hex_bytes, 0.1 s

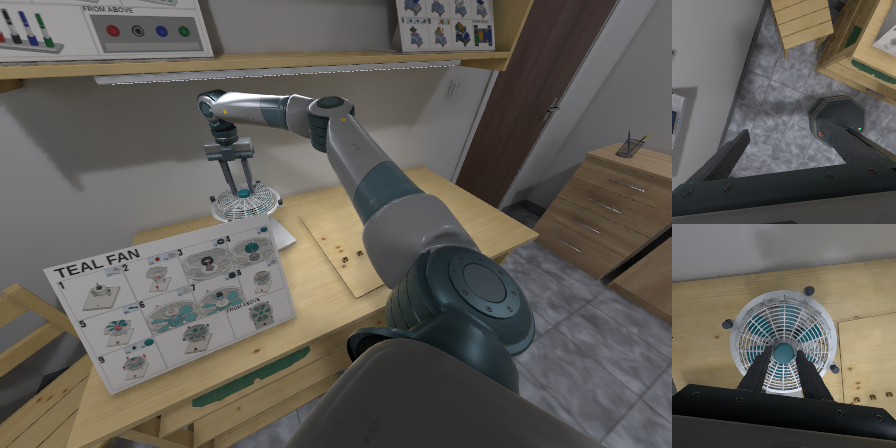R -318 405 663, 1 100 0, 98 -1 18, 46. L -568 219 -341, 0 100 0, 56 0 83, 128. Base. Head -56 40. Camera 604, 0 64 76, 100 0 0

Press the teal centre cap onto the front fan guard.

7D786C7B180080080060E800800800800800800000800800800800800
